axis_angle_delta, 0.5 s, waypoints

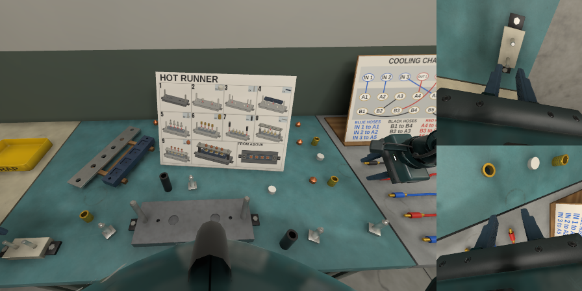R 419 -448 83, 40 -1 -92, 92 1 40, 42. L 256 475 85, 1 1 -100, -100 -1 -1, 26. Base. Camera 110 -3 505, 70 -2 -71, -3 -100 0

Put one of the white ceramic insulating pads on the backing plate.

right position: 10.0 5.7 -1.6; rotation: 0.01 1.00 -0.04 21.5
left position: 0.0 0.0 0.0
base: 0.0 0.0 0.0
